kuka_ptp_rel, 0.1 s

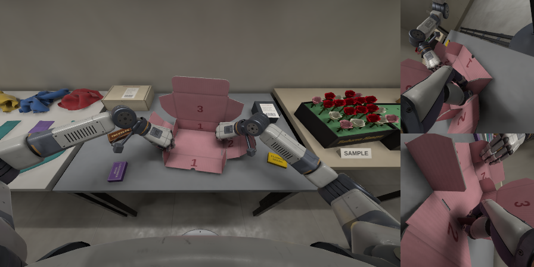R joints 37 38 -46 105 60 -60 -52, 555 -111 21, 46 -5 -89, 4 100 -3, 0, tips 16 39 124, 21 51 126, 4 49 124, -12 47 122, -28 49 109. L joints 66 57 -79 111 99 -56 -62, 464 149 60, 22 -3 -97, 23 97 2, 0, tips 16 -41 124, 21 -53 126, 5 -52 124, -12 -47 120, -28 -49 109. Torso joints 636. Base. Head 0 50. Camera 124 1 563, 65 0 -76, 0 -100 0

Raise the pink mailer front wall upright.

R: GRIP(0.3)
L: PTP_REL {A1 0.61, A2 -2.22, A3 0.08, A4 -3.91, A5 2.89, A6 -3.59, A7 -0.22}
